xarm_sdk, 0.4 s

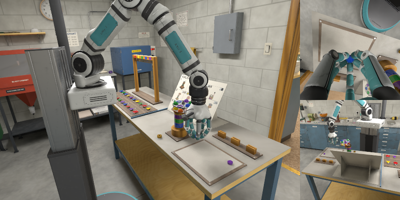R 485 -269 123, 0 0 -100, 42 91 -1, 17, tips 0 -17 147, 17 -5 147, 9 13 147, -9 12 147, -15 -5 146. Base. Camera 121 -896 535, 23 92 -32, 96 -26 -6
arm.set_servo_cartesian([484.9, -268.6, 123.4, -179.7, 0.0, 155.3])
arm.set_gripper_position(89)
arm.move_thumb(0.0, -17.4, 146.7)
arm.move_index(17.1, -5.4, 146.7)
arm.move_middle(9.4, 13.4, 146.6)
arm.move_ring(-8.9, 12.3, 146.6)
arm.move_little(-15.1, -4.8, 146.0)
base.move(0.0, 0.0, 0.0)

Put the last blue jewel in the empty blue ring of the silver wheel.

arm.set_servo_cartesian([491.8, -210.5, 197.7, -179.9, -0.3, 155.4])
arm.set_gripper_position(7)
arm.move_thumb(0.0, -8.4, 141.6)
arm.move_index(4.2, -1.4, 139.8)
arm.move_middle(2.4, 2.5, 139.7)
arm.move_ring(-0.9, 2.4, 139.6)
arm.move_little(-4.0, -1.7, 140.0)
